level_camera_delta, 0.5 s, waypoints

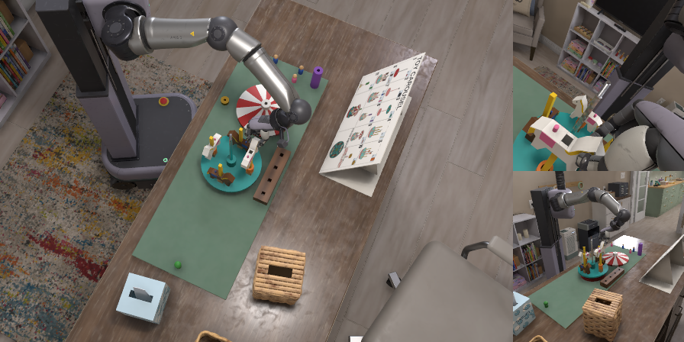R 46 1434 634, -13 95 -29, -90 2 44, 8, tips 13 24 104, 13 52 105, 5 38 53, -8 36 47. Base. Camera 1671, 3 93 35, 100 -4 0

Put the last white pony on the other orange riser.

R502508498501501501492t501514496i502487495m500499502r500500500 B500500500
